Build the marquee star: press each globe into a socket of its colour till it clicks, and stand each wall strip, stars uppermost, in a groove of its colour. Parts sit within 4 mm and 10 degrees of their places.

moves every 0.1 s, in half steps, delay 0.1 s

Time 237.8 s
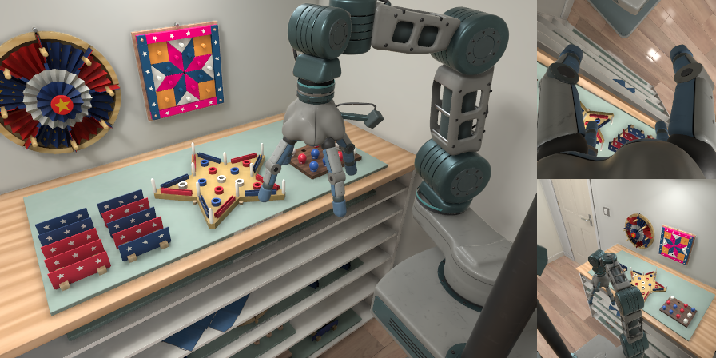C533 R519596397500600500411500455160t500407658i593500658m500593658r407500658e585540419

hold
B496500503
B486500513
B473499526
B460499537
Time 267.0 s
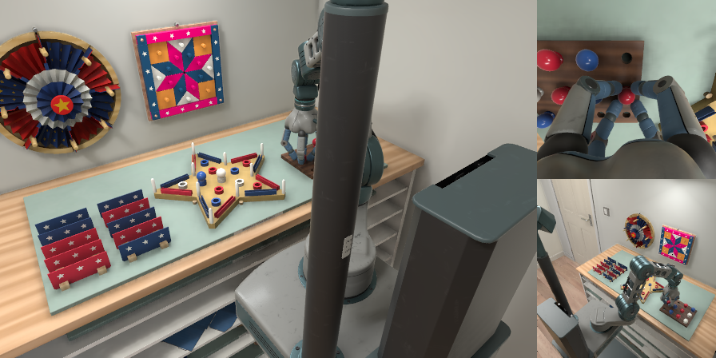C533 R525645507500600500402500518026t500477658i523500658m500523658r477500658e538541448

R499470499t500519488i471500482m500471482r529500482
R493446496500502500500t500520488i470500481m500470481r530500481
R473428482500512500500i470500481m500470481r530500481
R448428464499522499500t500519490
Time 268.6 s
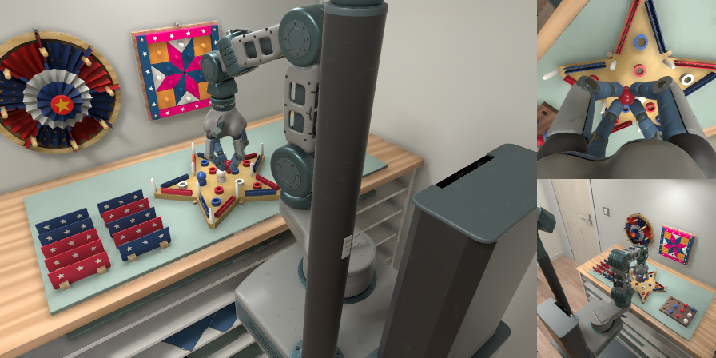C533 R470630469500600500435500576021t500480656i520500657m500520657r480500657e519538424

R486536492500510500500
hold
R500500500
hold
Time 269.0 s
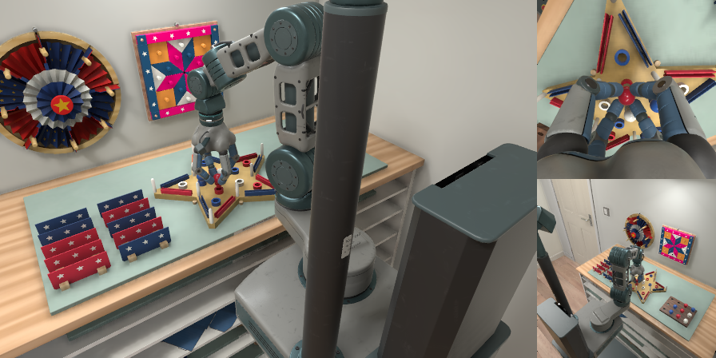C533 R465637466501600500442500581021t500480656i520500657m500520657r480500657e514538426

hold
R500510500
R500522500
R500530500
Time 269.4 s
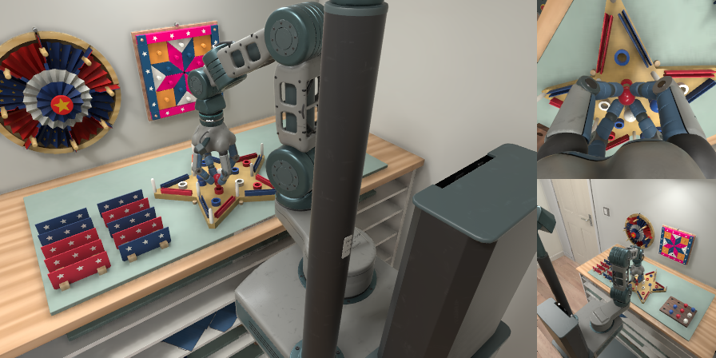C533 R465638466500600500442500581021t500480656i520500657m500520657r480500657e513538426

R500530500
R500528500m500469480
R500536500m500470481
R500536500
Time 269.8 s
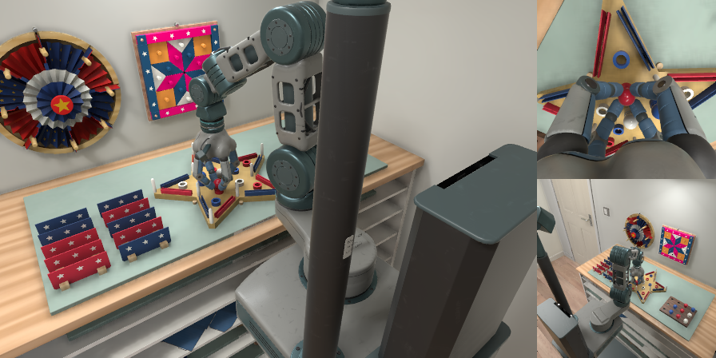C533 R465642466500600501442500581021t500480656i520500656m500520656r480500657e511538428

R500532500
R500514500
R500498500
R500494500
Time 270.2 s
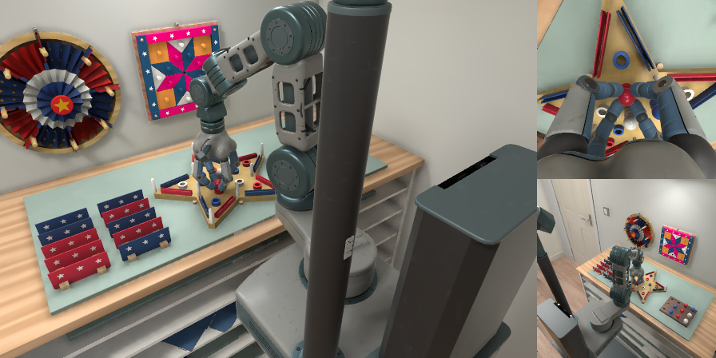C533 R465642466500600501442499581021t500480656i520500656m500520656r480500656e512538428

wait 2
R500498500t500515492i477500487m500477487r523500487
Rt500505498i492500497m500492497r508500497
R500492500t500499500i501500500m500501500r499500500
R501484501t500497500i503500500m500503500r497500500
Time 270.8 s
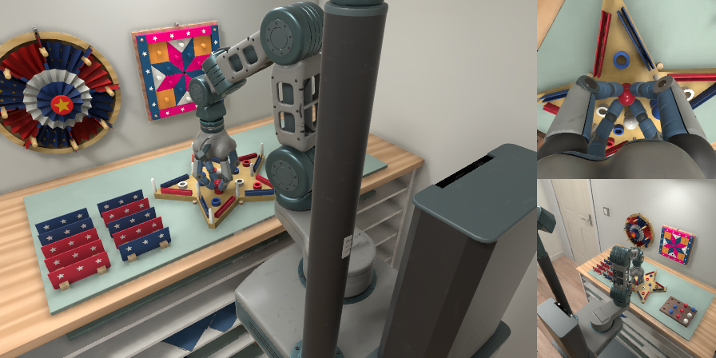C533 R465642466500600500442500581022t500479656i521500656m500520657r480500657e512538428

R510462507500498500500t500495499i505500499m500505499r495500499
R524444512500494500500t500483500i516500500m500517500r483500500
R556454526500486500500t500485501
R583476541500480500500m500512501
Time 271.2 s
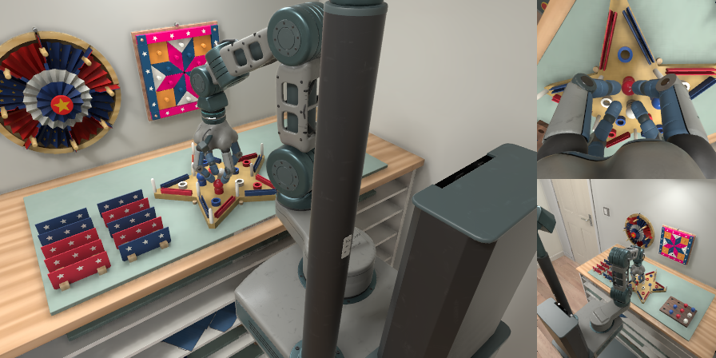C533 R467635467500600500440500580036t500472656i527500656m500527657r473500657e516538425

R599492547500476500500
R600498549499476499500
R600500549499476499500
R600500549500476500500
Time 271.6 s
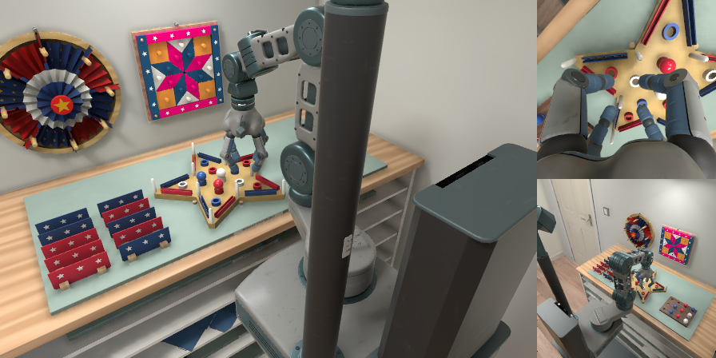C533 R486631476500600500428500569058t500462657i538500657m500538657r461500657e527538424

R600500549500476500500
R599500547501478499500
R597502549501478499500
R599500547501476499500
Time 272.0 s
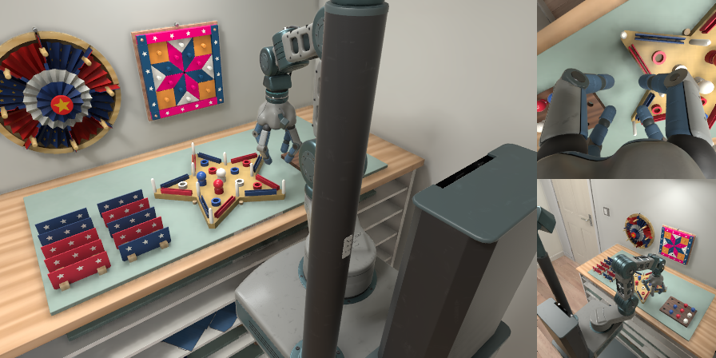C533 R507631487500600500417500556058t500462657i538500657m500538657r461500657e535538427

R600500549501476499500
R600500549501476499500
R600500549500476500500
R599502547500476500500
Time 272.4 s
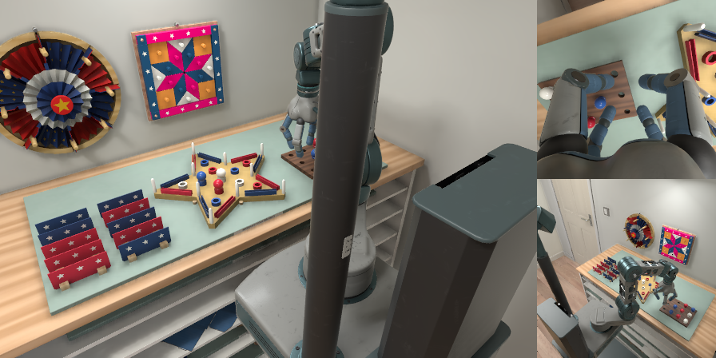C533 R528631497500600500409500540058t500462657i538500657m500538657r461500657e542538432

R597510549501476499500
R591520546501478499500
R570534534501482499500
R544542520501488499500
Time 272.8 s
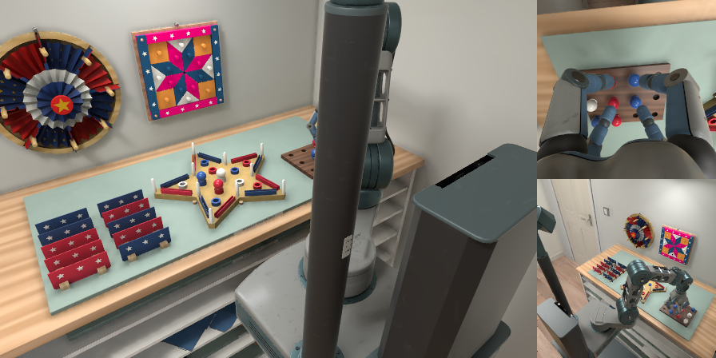C533 R549633508500600499403500524058t500462657i538500657m500538657r461500657e549540442

R519528510501494499500
hold
hold
hold
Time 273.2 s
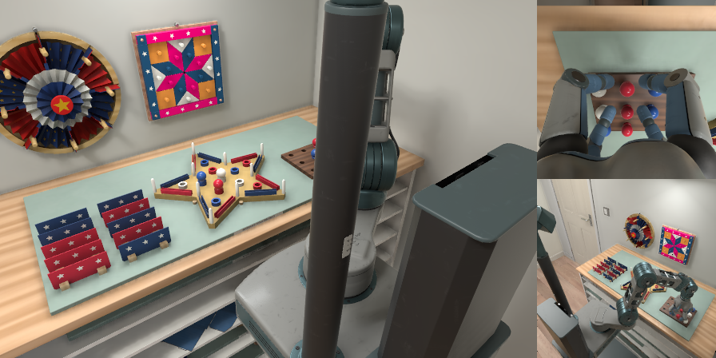C533 R555639511500600500402500518058t500462657i538500657m500538657r461500657e552541447

hold
R499520499t500511500i489500500m500488500r511500500
R499536499
R497532500t500511500i489500500m500488500r511500500
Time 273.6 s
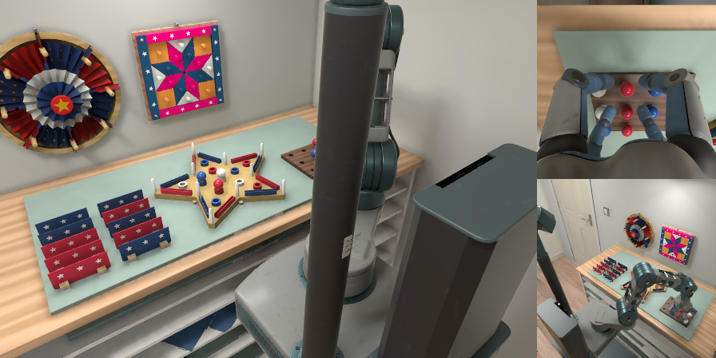C533 R555639511500600500402500518058t500462657i538500657m500538657r461500657e552542447

R499518499t500511500i489500500m500488500r511500500
Rt500504500i490500500m500495500r510500500
Rt500504500i496500500m500495500r504500500
Rt500499500i496500500m500499499r502500500
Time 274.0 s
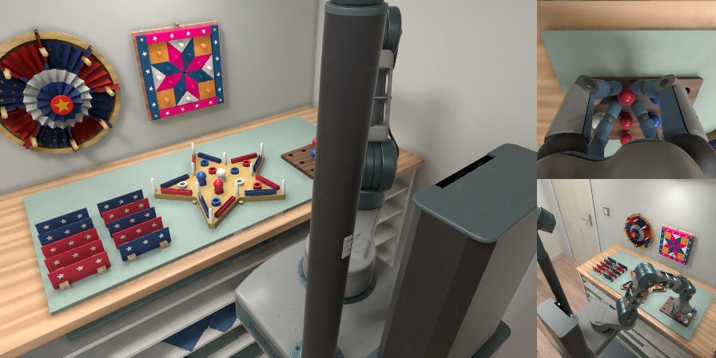C533 R554645510500600500402500518026t500477657i523500657m500523658r477500657e552542449

R500494500t500508497i489500495m500487495r511500495
R500474500t500516492i477500487m500476486r523500487
R494450500t500521488i470500480m500468480r532500480
R473432496500498500500t500520489i471500481
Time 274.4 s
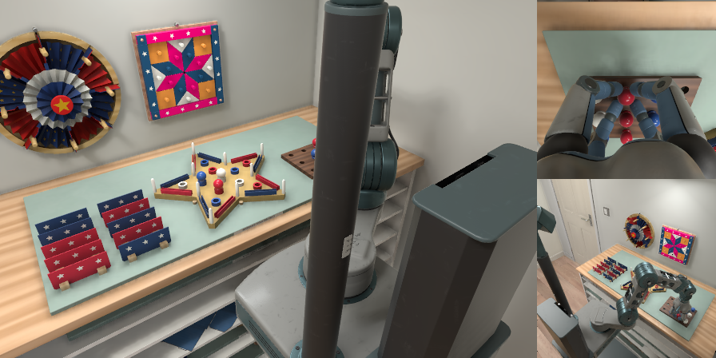C533 R554643510500600500402500518023t500479657i520500657m500521657r478500657e552542448

R449428490500496500500t500519490r530500482
R423446485500496500500i472500482
R406470482500496500500
R396488481499496501500
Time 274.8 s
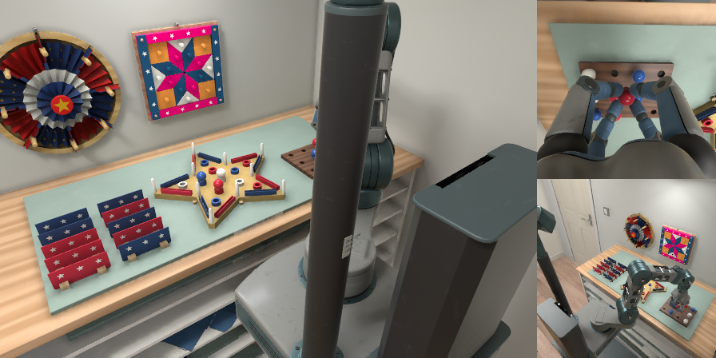C533 R545630508500600501401500516021t500480656i519500656m500520657r479500657e547539440

R394496481499496501500e469498495
R394500481500496500500e467500499
R395502480500496500500
R395502480499496501500
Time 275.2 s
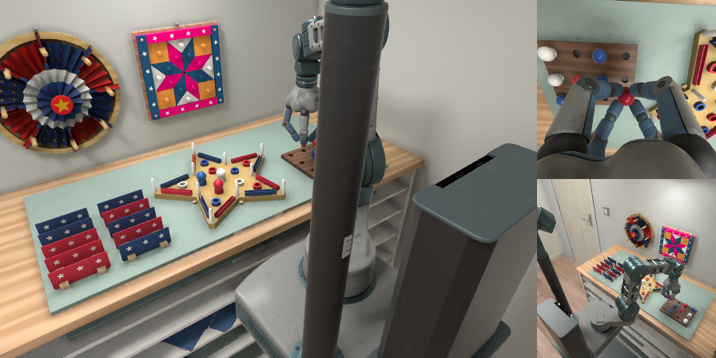C533 R525628505500600500401500514021t500480656i519500656m500520657r479500657e540539438

R395500480499496501500
R396500481500496500500
R394500481500496500500
R394500481500494500500
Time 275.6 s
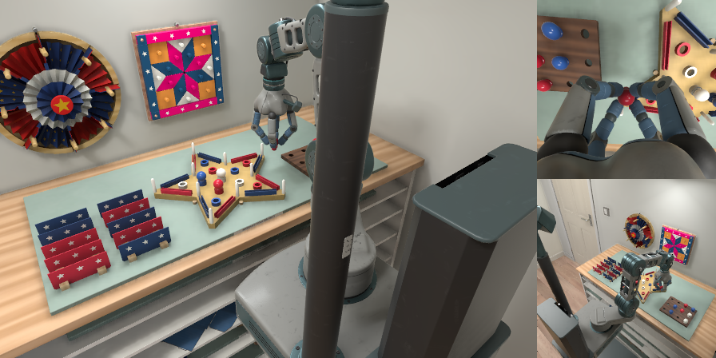C533 R500628500500600500401500511021t500480656i519500656m500520657r479500657e531539439

R395500480
R395500480499496501500
R396502481500496503500
R398512482501496501500
